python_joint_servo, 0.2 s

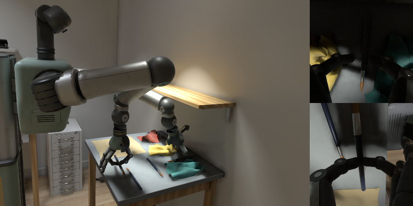R joints 108 22 -122 135 -60 -5 18, 338 -104 49, 0 0 -100, -100 2 0, 4, tips 0 -13 129, 23 77 145, 0 9 130, -23 77 145. L joints 90 -16 -116 47 -68 -15 -110, 699 -60 47, 51 18 -84, 10 -98 -15, 22, tips 0 21 129, 23 -103 129, 0 -19 131, -23 -103 129. Torso joints 700. Base. Camera 72 -996 560, 42 88 -22, 91 -42 7
right.servo_j([1.888, 0.377, -2.134, 2.350, -1.054, -0.087, 0.321])
right.gripper.move(0.004)
right.move_thumb(0.000, -0.013, 0.129)
right.move_index(0.023, 0.077, 0.145)
right.move_middle(0.000, 0.009, 0.130)
right.move_ring(-0.023, 0.077, 0.145)
left.servo_j([1.570, -0.281, -2.025, 0.826, -1.183, -0.266, -1.918])
left.gripper.move(0.022)
left.move_thumb(0.000, 0.021, 0.129)
left.move_index(0.023, -0.103, 0.129)
left.move_middle(0.000, -0.019, 0.131)
left.move_ring(-0.023, -0.103, 0.129)
torso.move(0.700)
base.move(0.000, 0.000, 0.000)

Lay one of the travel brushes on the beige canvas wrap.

right.gripper.move(0.000)
right.move_thumb(0.000, -0.010, 0.127)
right.move_index(0.023, 0.078, 0.145)
right.move_middle(0.000, 0.004, 0.127)
right.move_ring(-0.023, 0.078, 0.145)
left.servo_j([1.567, -0.284, -2.028, 0.818, -1.179, -0.264, -1.921])
left.move_thumb(0.000, 0.020, 0.129)
left.move_index(0.023, -0.102, 0.129)
